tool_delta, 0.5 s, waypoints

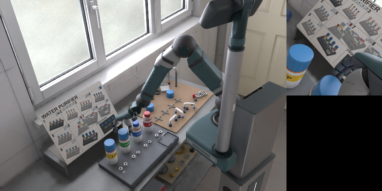R -173 995 1100, -6 99 -15, -92 0 40, 69, tips 14 5 124, 21 88 126, 5 88 125. Base. Camera 1166, -4 57 82, 100 6 0

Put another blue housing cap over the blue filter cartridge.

R441486466498500513499t500500500i500500500m500500500 B500500500
